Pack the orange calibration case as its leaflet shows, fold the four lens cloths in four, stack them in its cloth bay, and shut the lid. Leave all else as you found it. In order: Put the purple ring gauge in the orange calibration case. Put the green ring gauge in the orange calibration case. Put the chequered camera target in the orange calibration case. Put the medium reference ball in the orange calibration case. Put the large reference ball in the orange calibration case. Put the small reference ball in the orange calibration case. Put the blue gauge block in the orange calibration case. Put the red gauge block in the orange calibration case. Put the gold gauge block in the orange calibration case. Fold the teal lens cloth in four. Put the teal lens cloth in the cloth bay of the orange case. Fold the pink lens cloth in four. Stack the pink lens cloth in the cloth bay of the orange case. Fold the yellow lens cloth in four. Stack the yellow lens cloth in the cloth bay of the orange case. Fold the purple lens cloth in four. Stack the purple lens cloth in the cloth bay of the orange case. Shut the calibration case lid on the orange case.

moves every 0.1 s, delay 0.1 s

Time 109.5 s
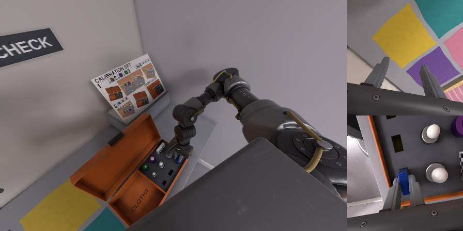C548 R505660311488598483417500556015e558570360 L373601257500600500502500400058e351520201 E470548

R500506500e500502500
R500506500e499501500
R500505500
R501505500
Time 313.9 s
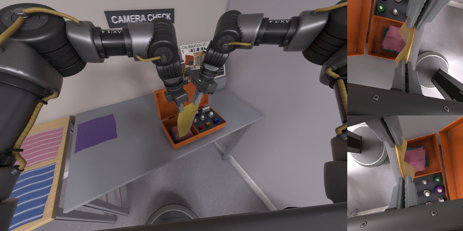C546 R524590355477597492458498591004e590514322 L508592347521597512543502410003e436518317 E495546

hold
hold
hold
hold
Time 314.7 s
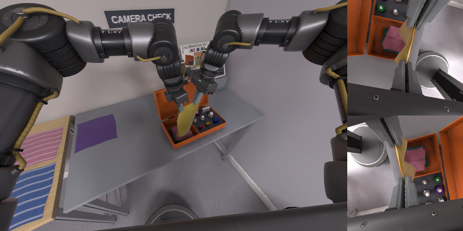C546 R524590355477597492458498591004e590514322 L508592347521597512543502410003e436518317 E495546

hold
hold
hold
R501506500 L501507500
R502513501 L501513501
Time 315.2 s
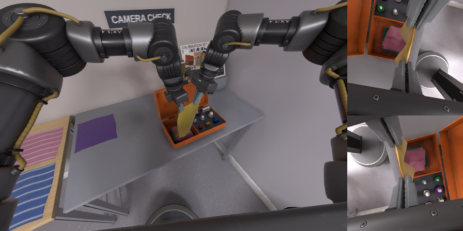C546 R524590355477597492458498591004e590514322 L508592347521597512543502410003e436518317 E495546

R502517501 L502517501
R502516502 L502516501
R502514501 L501514501
R501512501 L500512501
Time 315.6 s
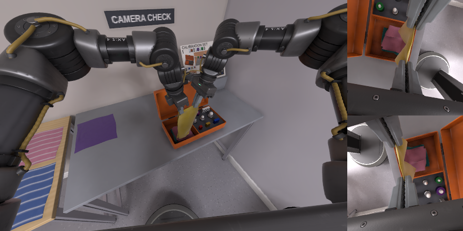C546 R525596356477597492458498591004e591518323 L509598348521597512543502410003e437522318 E495546

R499510501 L499511502
R498509504 L498510504
R496508509 L496508508
R494508513 L494508512
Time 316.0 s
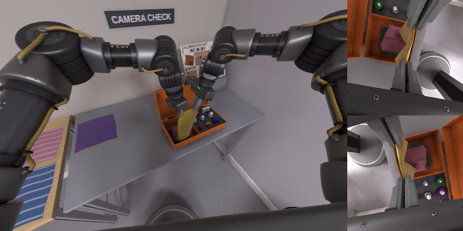C546 R525600357477597492458498591004e590520325 L508602349521597512543502410003e437525320 E495546

R493508515501500500500 L492508514
R492509515 L492510515501500500500
R492510515 L492511515
R492512516 L492512516
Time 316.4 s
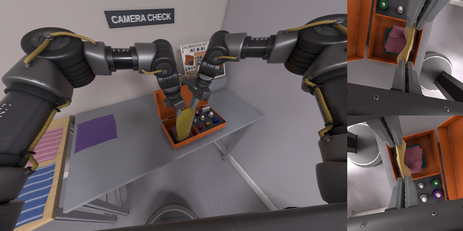C546 R523603362477597492458497591004e585523327 L506606354521597512543502410003e436527320 E495546

R492513516 L492513516
R492515517 L491515516
R492517517 L491517517
R492518517 L491518517
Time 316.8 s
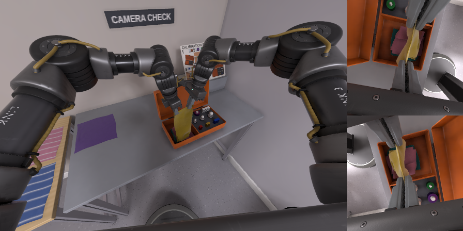C546 R519609369477597492458497591004e577528330 L502611361521597513543502410003e436532322 E495546

R492519517501500500500 L491520517501500501500
R491520518 L491520517e505510502
R491520518 L492521517
R492519517 L492519517
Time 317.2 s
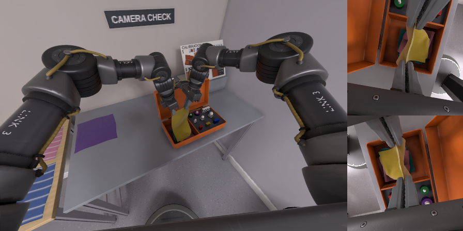C546 R516616375476597492458497591004e571532332 L500618367520597513543503410003e437536322 E495546

R493518515 L492518516
R493516514 L492516514
R494514512 L494513512
R495510511 L495511510
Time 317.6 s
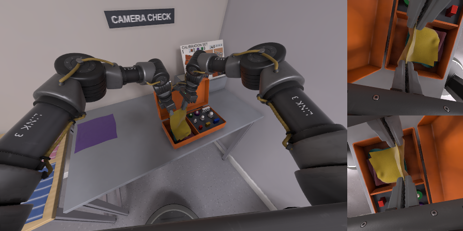C546 R513623381476597492458497591004e562538333 L497625373520597513543503410003e439541323 E495546

R496508509501500500500 L496509508
R496506507 L496506507
R498503504 L497504504
hold
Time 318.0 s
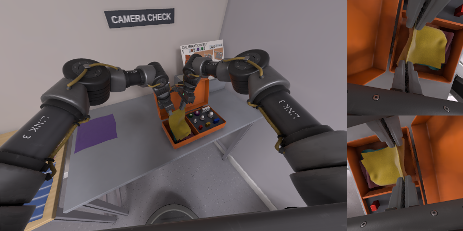C546 R512627385476597493458496591004e556542334 L495629377520597513543503410003e440544323 E495546

R500500500 L500500500
hold
hold
hold
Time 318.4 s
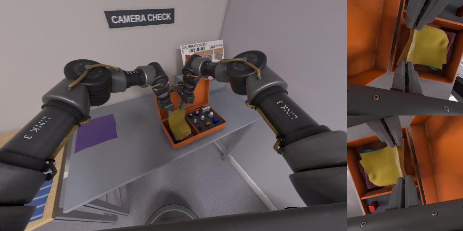C546 R511627385476597493458496591004e555543334 L495629377520597513543504410003e441544323 E495546

R502500496 L502500495
R505501491 L504500490501500500500
R507502486501500501500 L507501485
R509503483 L509502483501500501500
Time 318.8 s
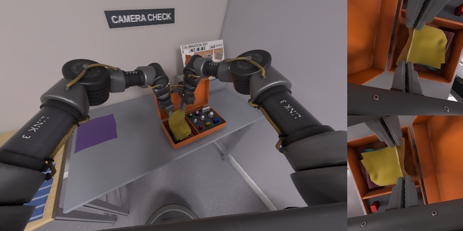C546 R513628382476597494458496591004e561542334 L496630374520597515543505410003e439544323 E495546

R510504481501500501500e533495499 L510504480501501501500
R510506479501500501500 L510506478
R510510478502500501500 L510509477501500501500
R510512478 L510511477502500501500e500502500
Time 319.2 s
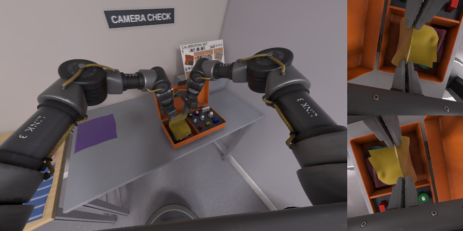C546 R516630376475597495458494590004e570540334 L499631367519597516542506410003e438544323 E495546

R510515479502500501500 L511514478
R510517479 L511515479502500501500
R509519481502500501500 L510518480
R508521483 L509520482502500501500
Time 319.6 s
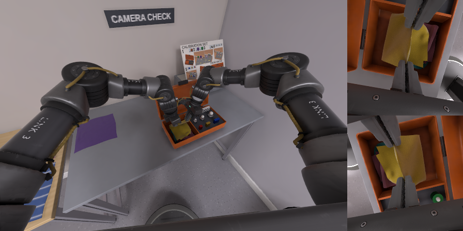C546 R520636367474597498458490590004e583544332 L504637358518597518543509410003e439547324 E495546

R507523485502500501500 L507522483
R506524486 L507522486502500501500
R505524489502500501500 L505522488502500501500
R504524491502500501500e508513500 L504522491502500501500
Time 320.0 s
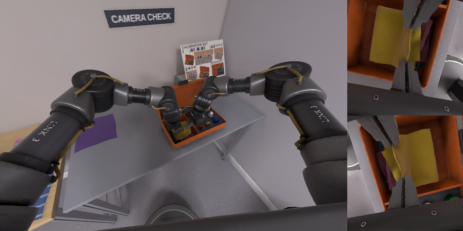C546 R522644362473596500458488590004e587549332 L506645353517596520542512410003e441551324 E495546

R503523494 L503522493502500501500
R502521496502500501500 L502520495
R501519497 L501518496
R501517499501500501500 L500516498502500500500
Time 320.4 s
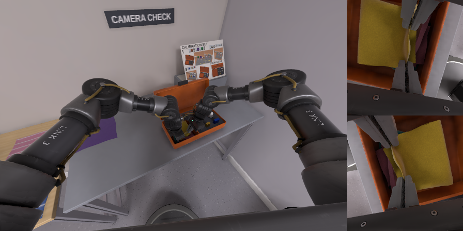C546 R524653360472596502458486590004e589555331 L507653350516596522542514410003e443558323 E495546

R500514500501501501500 L500514499
R500512500 L500511500
hold
hold
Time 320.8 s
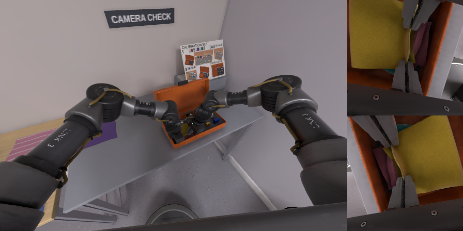C546 R524659360471596504459484590004e590559331 L508658350516596524542515411003e444562323 E495546

hold
hold
L500500499500500501500
R500500500500500500510 L500500499500500501510
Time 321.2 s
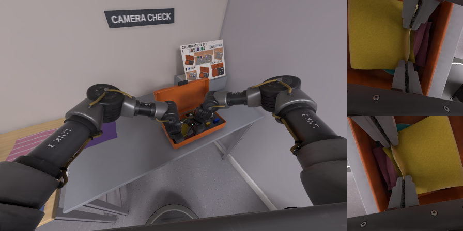C546 R524659360471596504459484590004e590559331 L508659350516596524542515411003e444562323 E495546

R500500499500500500509 L500500499500500500509
R501499498500500500515 L500499499500500500515
R501498498 L501498498e501496500
R501497498 L501497497e503495500
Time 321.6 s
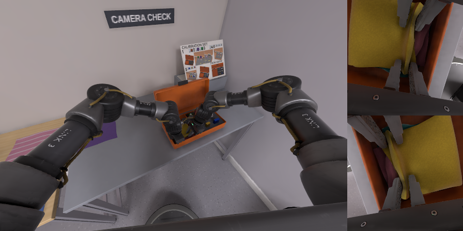C546 R524659359471596504459484590019e590559331 L508658350515596524542516411018e444562323 E495546

R500497498 L501497498
R500496499 L501496499
R500491500 L500491500
R500484500 L500484500
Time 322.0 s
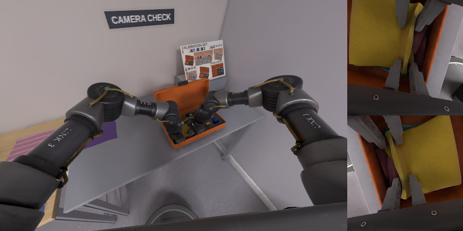C546 R524657359471596504459484590019e591558331 L508657349515596524542516411018e445561323 E495546

R499476501 L499476501
R499471502 L499471501
R498466503 L498466503
R498466504e501475499 L498465505e496473500
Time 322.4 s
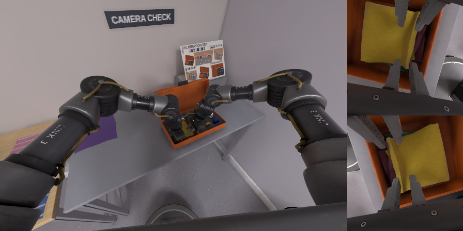C546 R524649359471596504459484590019e592554330 L508648350515596524542516411018e443556323 E495546

R498476503 L498476504
R500489501 L499489501
R500498500
hold
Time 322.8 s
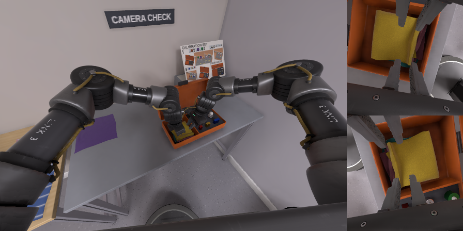C546 R523640360471596504459484590019e592547330 L507640351515596524542516411018e442549324 E495546

hold
R496499499500503499500 L492499502499503501500
R492498499499506497504 L482498505498507502505
R486496499498510495500 L468496509497510504500
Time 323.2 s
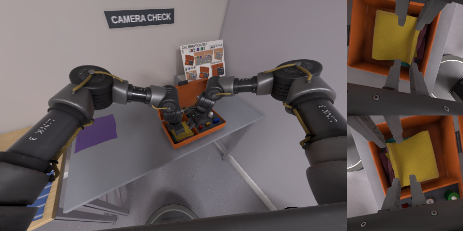C546 R522640360472596504461485591019e591547330 L505640351515596523540515410018e441548324 E495546

R482495499497513493507 L459496512496513505508
R479494499497516493500 L454495513495515505500
R479494498497516493504 L454495513495515506503e477486498
R480494498497516493500 L455494513495515506500e480484497
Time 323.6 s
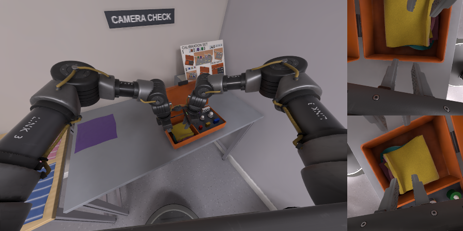C546 R515638360482598505479492597030e579545333 L488638356512598514520512403029e430544323 E495546

R481494497497516493503 L456494513495515506503
R481494498497516493500 L455494513494515506500
R480494498497515493500 L454494513495515506503
R481494498497514493500 L457494513495514506500
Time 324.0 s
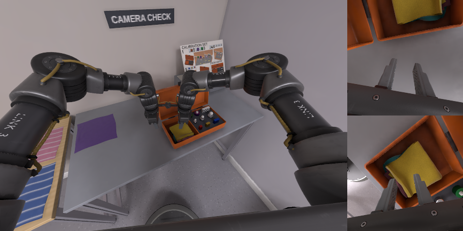C546 R508636359491600503497496600033e568544334 L473636361506600506502506400035e425540323 E495546

R484495498497513494504 L462495511496512505500
R488496498498510495500 L471496509497509504500
R492497498499507497500 L480497506498506503500
R496498499499504498500 L490498503499504502500
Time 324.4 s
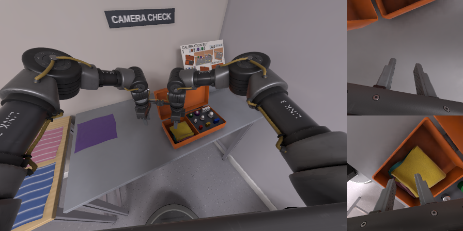C546 R503634358499600501513500599037e556543334 L460634365501600501486501401035e422537322 E495546

L496500501
hold
hold
B500500503
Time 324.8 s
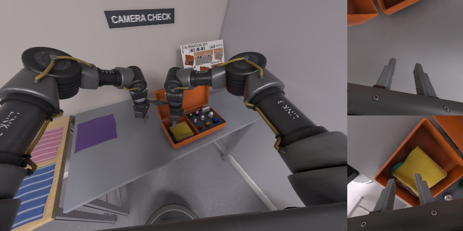C546 R502634358500600500516500599037e553543334 L457634365500600500484500401035e422537322 E495546

B500500512
B500500526
R497500499 L498500499 B500500540
L496500499 B500500551
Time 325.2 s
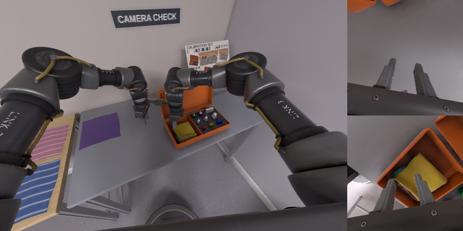C546 R502634358500600500515500599037e554543333 L457634365500600500484500401035e423537323 E495546

B500500561
R499499500 B500500569
L500499499500499500500 B500500575
R499499500 B500500576
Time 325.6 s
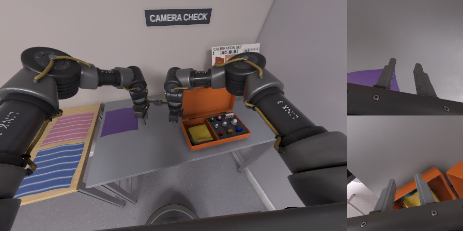C546 R501634358500600500515500599037e556543332 L457634365500600500484500401035e425537323 E495546

B500500578
B500500575
R500500499 B500500570
B500500561
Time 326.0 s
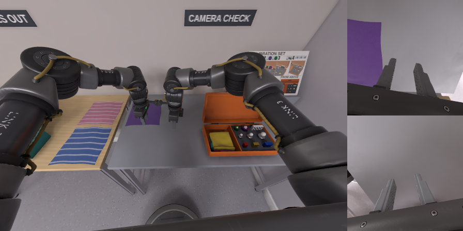C546 R501634358500600500515500599037e556543332 L457634365500600500485500401035e425537324 E495546

B500500551
R503500500 B500500541
L502500500 B500500528
R502500500 B500500514
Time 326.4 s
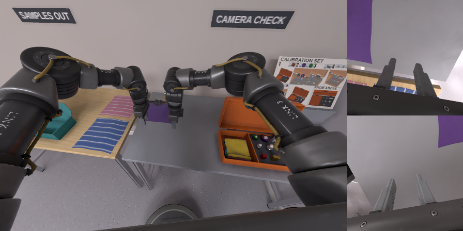C546 R502634358500600500515500599037e554543333 L457634365500600500485500401035e423537323 E495546

R502500500 L503500501500501500500 B504500503
B515500499
R502500501 B528500499
B540500500
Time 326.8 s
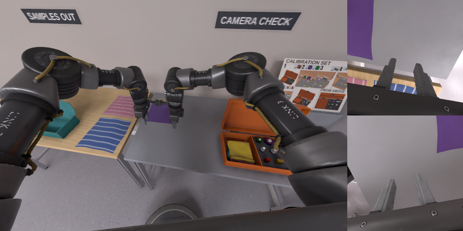C546 R502633359500600501515500599037e553543334 L458633366500600501484501401035e422537322 E495546

B549500500
B557500500
B559500500
B558500500
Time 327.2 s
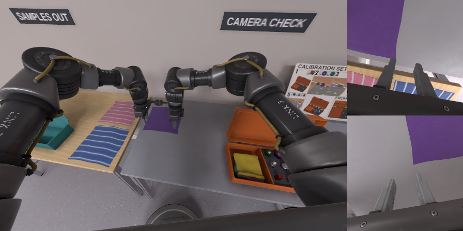C546 R502634358500600500515500599037e554543330 L458634365500600500484500401035e423537318 E495546

B554500500
B546500500
B536500500
B524500500
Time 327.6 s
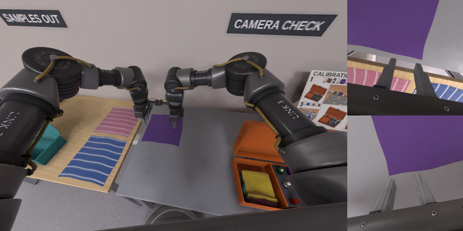C546 R502634358500600500515500599037e554543331 L458634365500600500484500401035e423537319 E495546

hold
hold
hold
hold
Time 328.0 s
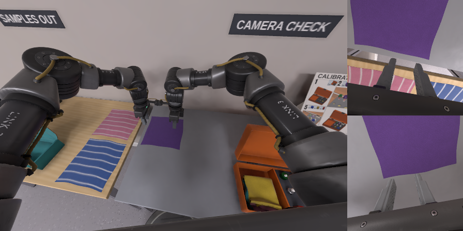C546 R502634358500600500515500599037e553543333 L458634365500600500484500401035e422537322 E495546

hold
R500502503500500500500
hold
hold
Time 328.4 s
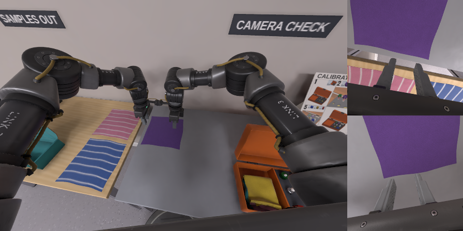C546 R502634358500600500515500599037e553543333 L458634365500600500484500401035e422537321 E495546

hold
R502504502 L502504502
R503510507 L503510507
R505518511 L505518511
